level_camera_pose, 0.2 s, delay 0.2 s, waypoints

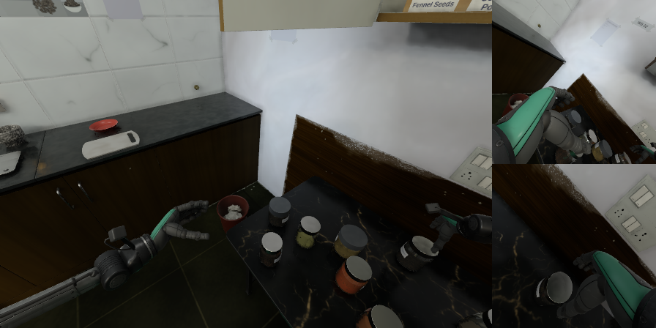R 631 578 342, 1 100 0, 63 -1 78, 92, tips 15 -6 124, 21 100 126, 4 101 125, -12 101 122, -27 97 106. L -116 444 317, 97 15 18, 18 0 -98, 91, tips 15 6 124, 21 -99 125, 4 -100 125, -12 -100 122, -28 -99 105. Base. Head 0 36. Camera 1402, 0 62 79, 100 0 0
R658644335501600500563499578092t500500500i500500500m500500500r500500500l500500500 L471611329597515518518500402091t500500500i500500500m500500500r500500500l500500500 B500500500 E500500

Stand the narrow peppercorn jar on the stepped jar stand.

R658648336501600500563500577096t500496499i500504499m500504500r500504500l499506497 L471611329597516517518501402091t500501500i500499500r500501500l500501501 B500500501
